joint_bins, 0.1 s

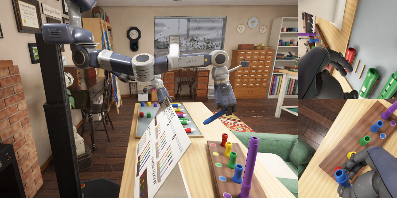R joints 37 85 -62 21 59 -81 92, 675 -487 218, 39 47 -79, -16 -81 -56, 17, tips 15 29 124, 24 61 125, 6 61 125, -10 43 56, -22 42 51. L joints 4 57 -70 68 65 -52 -79, 542 -136 111, 59 -14 -79, 44 88 17, 36, tips 15 -21 124, 24 -72 125, 6 -72 125, -10 -40 65, -21 -39 58. Torso joints 676. Base. Camera 128 -1125 496, 26 92 -29, 96 -27 -1

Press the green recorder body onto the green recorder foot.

135 128 126 132 121 136 126 6 128 128 128 128 128 128 128 128 128 128 128 128 128 128 128 132 123 133 123 137 127 127 96 128 128 128 128 128 128 128 128 128 128 128 128 128 128 128 128 128 128 128
